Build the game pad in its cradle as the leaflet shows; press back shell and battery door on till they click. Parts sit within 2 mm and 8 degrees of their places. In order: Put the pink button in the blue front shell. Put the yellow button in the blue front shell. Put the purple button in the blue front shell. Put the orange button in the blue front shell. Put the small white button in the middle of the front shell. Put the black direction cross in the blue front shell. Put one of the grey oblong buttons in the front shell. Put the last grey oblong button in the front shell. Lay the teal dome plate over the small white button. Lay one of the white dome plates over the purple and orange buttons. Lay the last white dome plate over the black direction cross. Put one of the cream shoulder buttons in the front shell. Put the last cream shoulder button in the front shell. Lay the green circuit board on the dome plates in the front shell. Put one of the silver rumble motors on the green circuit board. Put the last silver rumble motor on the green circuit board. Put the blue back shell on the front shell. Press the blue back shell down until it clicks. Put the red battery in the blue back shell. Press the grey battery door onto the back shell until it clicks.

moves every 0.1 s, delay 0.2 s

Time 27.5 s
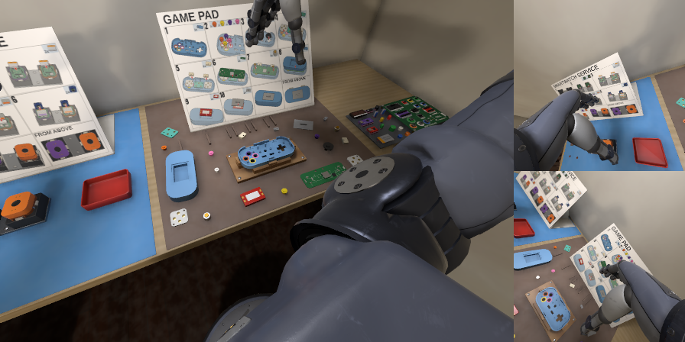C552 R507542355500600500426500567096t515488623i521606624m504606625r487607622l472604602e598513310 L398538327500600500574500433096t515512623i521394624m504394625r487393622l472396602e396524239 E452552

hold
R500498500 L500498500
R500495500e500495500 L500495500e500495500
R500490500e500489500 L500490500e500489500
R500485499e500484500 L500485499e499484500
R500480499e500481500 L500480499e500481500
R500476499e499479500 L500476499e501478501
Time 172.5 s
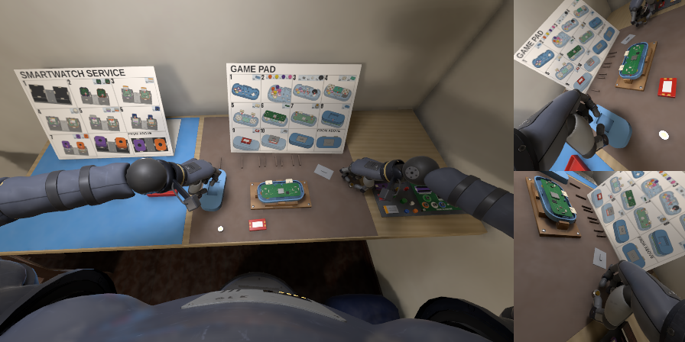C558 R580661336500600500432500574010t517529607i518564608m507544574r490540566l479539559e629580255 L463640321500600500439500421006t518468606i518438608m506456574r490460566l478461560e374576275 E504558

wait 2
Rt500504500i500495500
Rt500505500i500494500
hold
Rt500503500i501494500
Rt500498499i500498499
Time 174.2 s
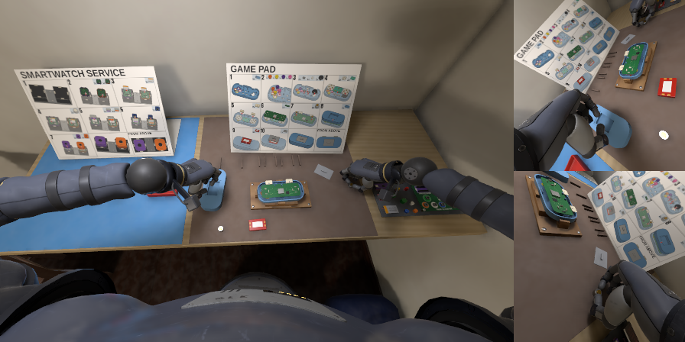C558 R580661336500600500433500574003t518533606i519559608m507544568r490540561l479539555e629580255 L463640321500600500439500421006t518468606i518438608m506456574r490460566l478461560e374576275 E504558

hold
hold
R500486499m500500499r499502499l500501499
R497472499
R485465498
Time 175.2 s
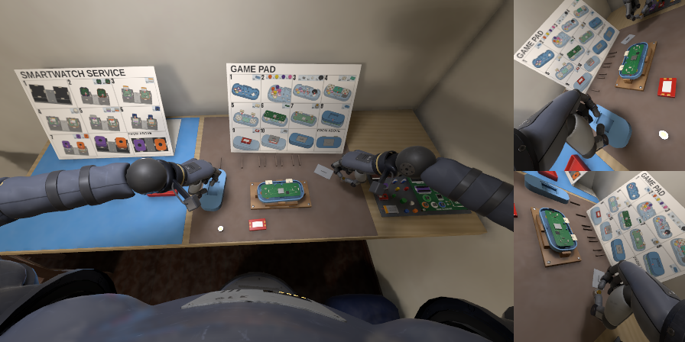C558 R565647333500600500433500575004t518533606i518559608m507545564r490542557l478541552e630577255 L463640321500600500439500421006t518468606i518438608m506456574r490460566l478461560e374576275 E504558

R445500490500501500500e478527519
R447501490500502500500
R458505492
R471508495
R486507497
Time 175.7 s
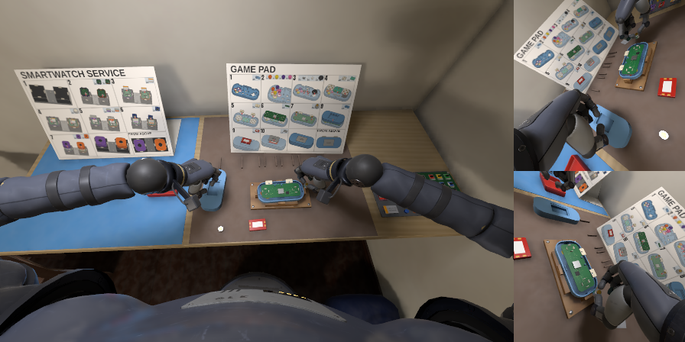C558 R536648328500600500435500576004t518533606i518559608m507545564r490542557l478541552e620591265 L463640321500600500439500421006t518468606i518438608m506456574r490460566l478461560e374576275 E504558

hold
hold
hold
R500503502
R500505503
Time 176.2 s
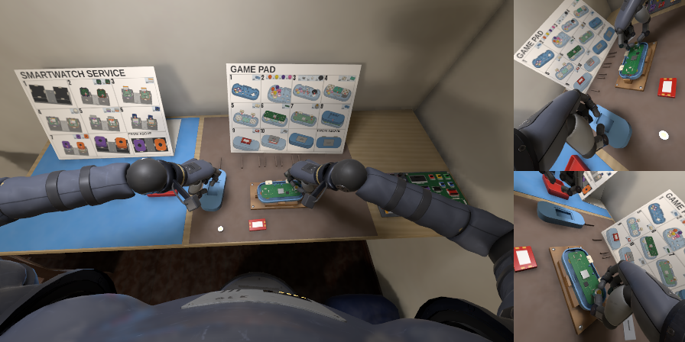C558 R530650327500600500435500576004t518533606i518559608m507545564r490542557l478541552e615596267 L463640321500600500439500421006t518468606i518438608m506456574r490460566l478461560e374576275 E504558

R500506502
R500505501
R500503500
hold
hold
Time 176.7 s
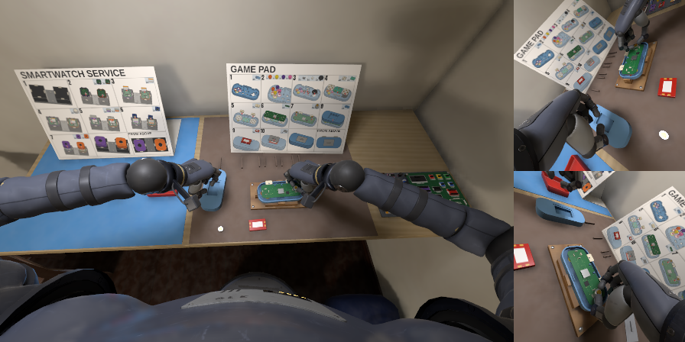C558 R530652328500600500435500576004t518533606i518559608m507545564r490542557l478541552e614596267 L463640321500600500439500421006t518468606i518438608m506456574r490460566l478461560e374576275 E504558

Rt500501499i500497499 L505502488500511500500t500503500i499497500
Rt499500500i500499500 L510504475500522500500
Rt500498500i500502500 L513505464500531500500e497490501
R501498500t500497500i500503500 L515507458500536500500
R502486500t501496500i500504500 L514513462500535499500
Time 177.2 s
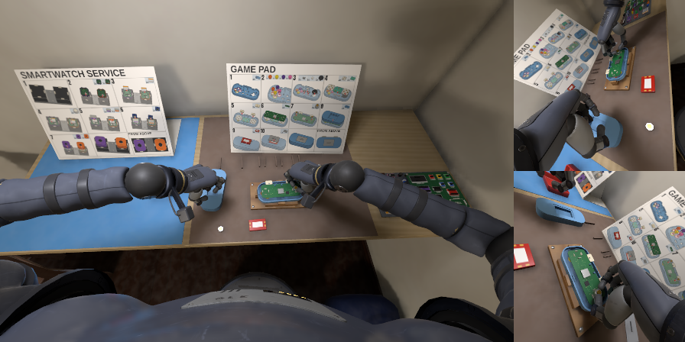C558 R530652328500600500435500576004t517533607i518559609m507545564r490542557l478541552e614596267 L466642314500600500424500436009t518470606i518436608m507456574r490460566l478461560e373575274 E504558

R507475500t500499500i499504500m500499504r500499504l500500502 L512521469500529499500
R525477499m500499507l500499503 L507526482500516500500
R543485498500499500500m500499507 L503527493499505500500
R553491498500498500500i500500499m500500506r500500502l501497504 L501517498
R556494497r500500502l501498503 L500506499500500500500
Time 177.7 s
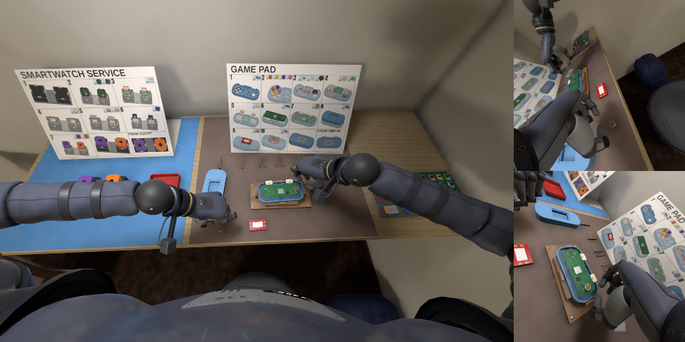C558 R538644327500600500435500576009t518530606i518564608m507544569r490541561l478541554e619592266 L472652299500600500402500478010t518471606i518435608m507456574r490460566l478461560e375576277 E504558

R556496497500499500500r500500502l501499503
R552496498499498500500r500500502
R543497499r500500502l500500502
R533498499500499500500r500500502
R518499499
